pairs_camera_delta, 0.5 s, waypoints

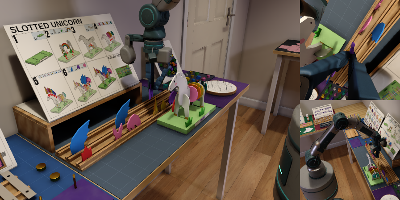R 10 -42 906, -2 91 42, -94 -16 31, 3. Base. Camera 471, 0 -91 -41

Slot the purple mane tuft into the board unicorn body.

position x=+87 y=-91 z=-12 rotation rx=+0.1 ry=-46.7 rz=-21.0 grip=-3 | base forward=+0 left=+0 turn_left=+0.0
